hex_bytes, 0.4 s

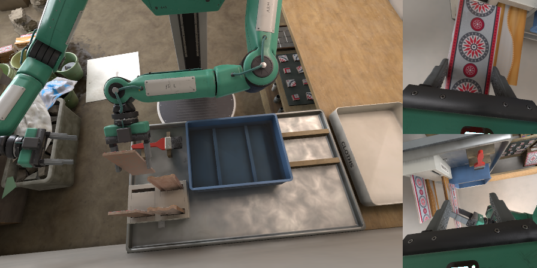R -433 622 219, 90 42 8, -9 0 100, 70. L -208 575 153, 9 54 -83, 99 3 13, 75. Base. Camera 1570, -3 92 40, 100 3 0

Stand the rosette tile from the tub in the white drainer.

8048007FC8008008005CE8357229C08057C886869B800800800
